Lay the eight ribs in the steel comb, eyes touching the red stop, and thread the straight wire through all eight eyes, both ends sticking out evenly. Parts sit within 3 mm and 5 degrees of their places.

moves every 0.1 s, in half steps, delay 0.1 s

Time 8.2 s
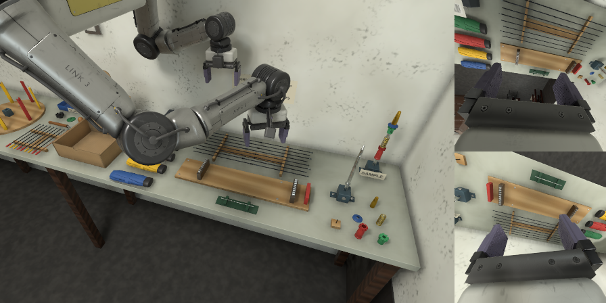C541 R526622400501600501401501486094e460580351 L495608466502600496596497473094e427586507

hold
R500502500
R497506499502498499500
R492514497504496498500e483512497
R485526492507492496500e470520497
R479536490509490496500e458526496
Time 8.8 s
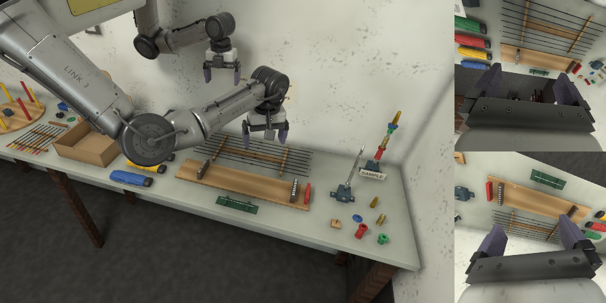C541 R526623399501600502401501485094e459581351 L495608466502600496596497473094e427586507

R475544486511488495500e448528494
R468552480512486492500e437534493
R460558473510484488500e424536491
R452564466509482487500e413536492
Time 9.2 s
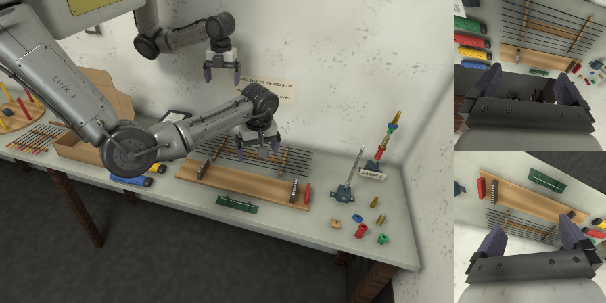C541 R520632396505599511403507476094e448587350 L495608466502600496596497473094e427586507

R444568459506480486500e403532494
R436570451503478483500e396528493
R428568444497478481500e387524493
R418566433493476481500e380518492
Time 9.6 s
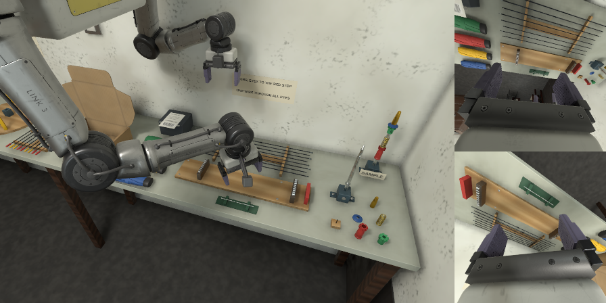C541 R509647388514598517409519462094e427594348 L495608466502600496596497473094e427586507

R409562429488474481500e378510493
R402556424484474481500e376500492
R398548419480472483500e378490493
R395540418475470486500e383482493
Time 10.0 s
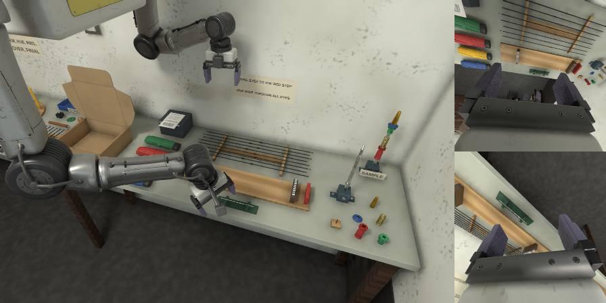C541 R490660372525596513422528445094e401597346 L495608466502600496596497473094e427586507

R396530420473470486500e387476493
R398520423471468487500e394472494
R404512427471468490500e405468493
R412504434472470494500e417466494
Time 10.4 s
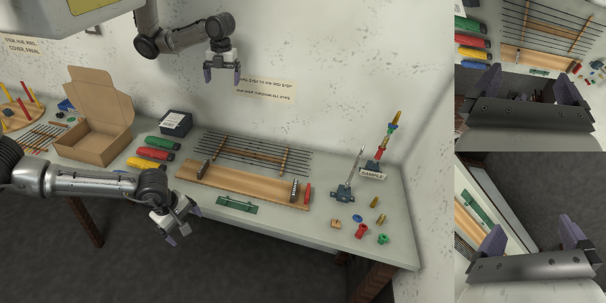C541 R467667355533594502440522423094e377592344 L495608466502600496596497473094e427586507

R422498441475472495500e428466495
R433496450476474496500e439468494
R444494459479478497500e451472495
R455492468484484499500e462476499
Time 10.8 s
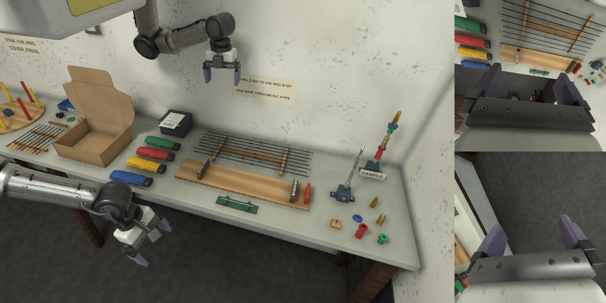C541 R449667342538592491459508409094e361584342 L495608466502600496596497473094e427586507

R470492479488488499500e473482500
R485496487493492499500e486490498
R495500494e496496500
hold
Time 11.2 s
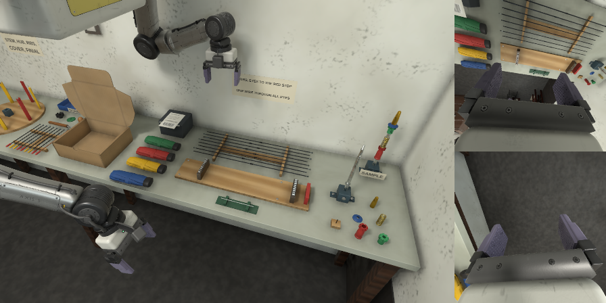C541 R443665337540591487468500405094e354580342 L495608466502600496596497473094e427586507

hold
hold
hold
L504504498499496498500
L515516495496482497500
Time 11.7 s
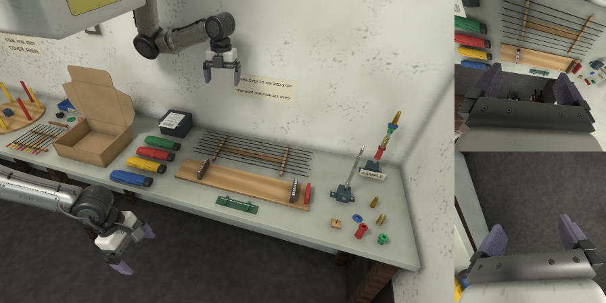C541 R442666336540591487469500405094e354580342 L495608466502600496596497473094e427586507

L531534487493464495500e498516470
L546552480491448491500e498520456
L555570475488434490500e496522437
L558584469486422489500e494524420
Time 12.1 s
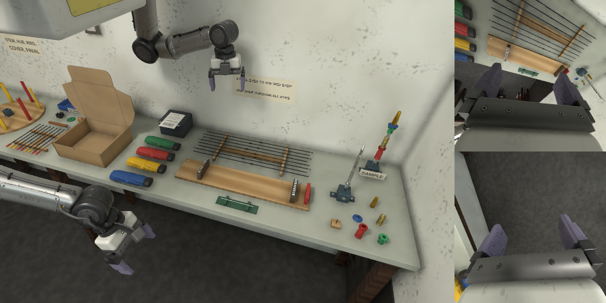C541 R442666336540591487469500405094e354580342 L500613464506600493599493491094e426589501

L559592462483416488500e494524411
L553598454483414488500e497520403
L544598445482416491500e498516401
L532592438480424492500e499510403
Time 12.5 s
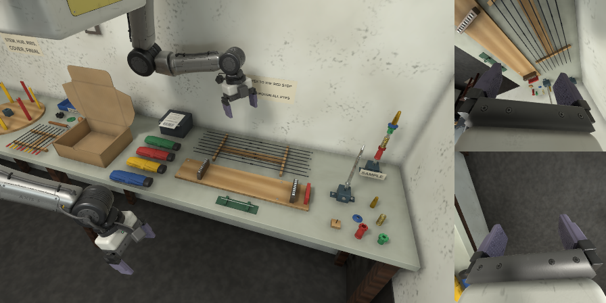C541 R442665336540591487469500405094e354580342 L514635455520597490582489556094e426594482

L521584434481434494500e500504409
L512570434484446495500e501500421
L507554441487458495500e502498437
L504536454489470496500e499498453
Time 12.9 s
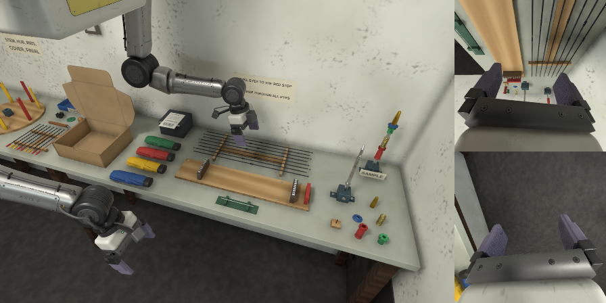C541 R442665336540591486469500405094e354580342 L519651443529595489549495587094e426595463

L500520473494484496500e500498473
L499506489497494499500e499498489
hold
hold
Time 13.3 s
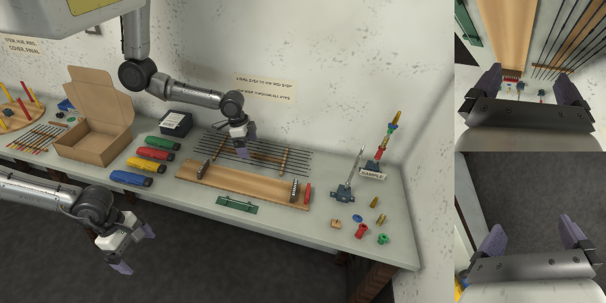C541 R442665336540591487469500405094e354580342 L519658435533594489531500595094e426595456

hold
L502504504500500500481
L503508510500500500462e502500490
L507516519e504500485
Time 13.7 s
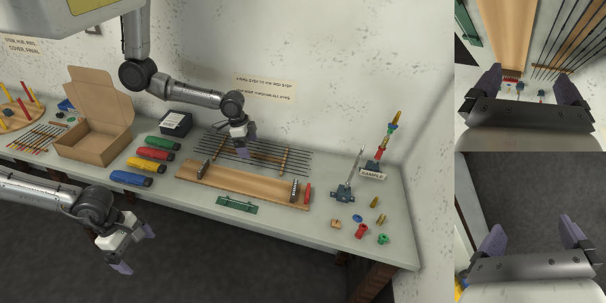C541 R442666336540591487469500405094e354580342 L519659435533594489531500595094e427595456

L508524525500500500460e509502496
L509530531502500499460
L510534533502500499460e516502510
L511536530500500500460e520502508
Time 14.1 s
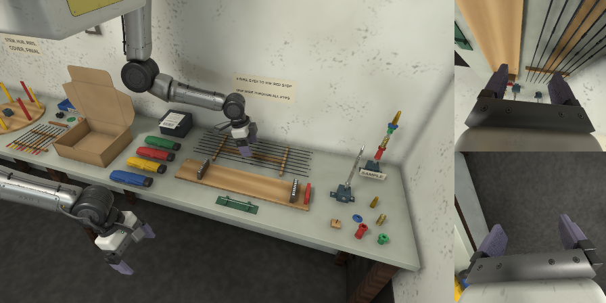C541 R442665336540591487469500405094e354580342 L521663440533594489531500595074e428595455

R500500500 L511538530500500500460e520504504
L508536530500500500460e519504506
L506534521500500500467
L504532512
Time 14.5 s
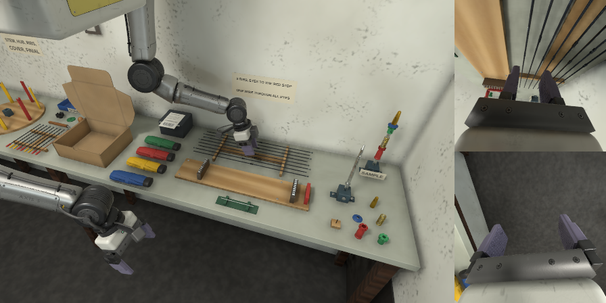C541 R442665337540591487469500405094e354580342 L523672447533594489532500595033e433596457

L500528504e513500491
L499520503e509500482
L500510500e505500484
L502504499e502500490
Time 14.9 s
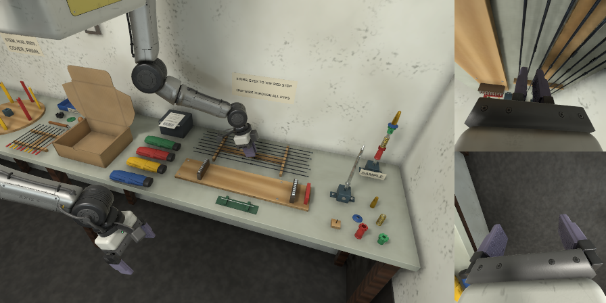C541 R442666336540591487469500405094e354580342 L523678448533594489532500595014e436596456

hold
hold
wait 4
L498514501
L498526501
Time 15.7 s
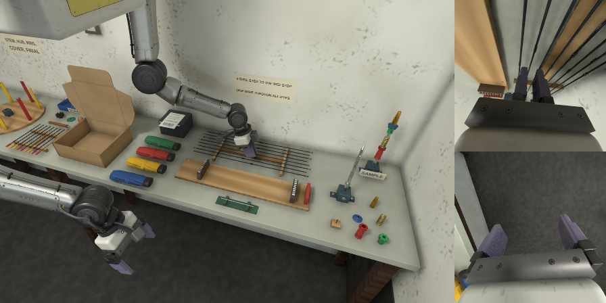C541 R442666336540591487469500405094e354580342 L524678448533594489531500595014e436596455

L500526500
L502520499
L500512500
L498506501
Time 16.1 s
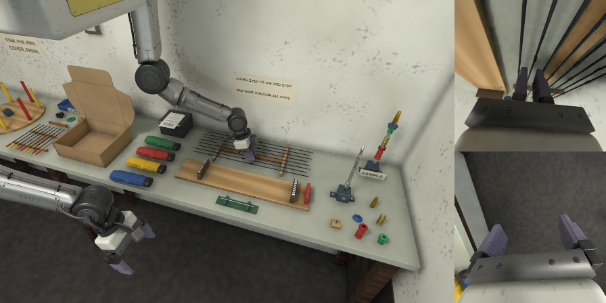C541 R442666336540591487469500405094e354580342 L523682448533594489531500595014e439596455

hold
hold
L502500499500500500486
hold
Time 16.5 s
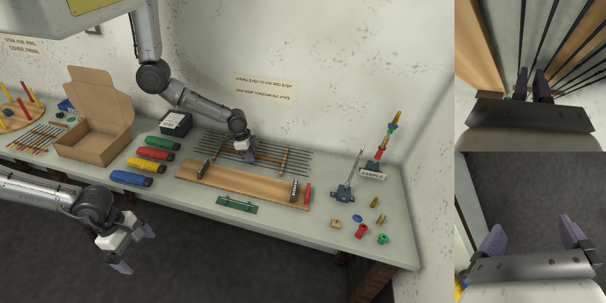C541 R442666336540591487469500405094e354580342 L523684448533594489531500595014e439596455

L500500500
hold
hold
hold
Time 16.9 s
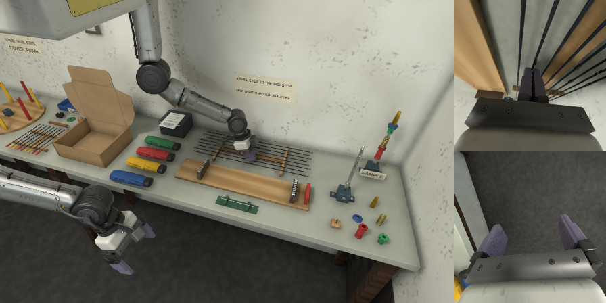C541 R442666336540591487469500405094e354580342 L523684448533594489531500595002e439596455

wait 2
L500488500
L498474496
L490462480500502500500
L481456458500508500500e463494494
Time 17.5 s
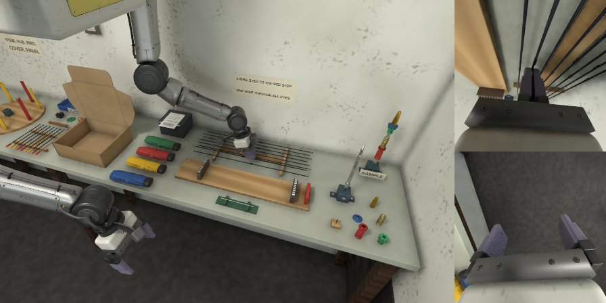C541 R442666337540591487469500405094e354580342 L523680448533594489532500595002e437596454

L465460424500526500500e458494501
L453470400500548500500e463496507
L446484386498574501500
L448494390498594501500
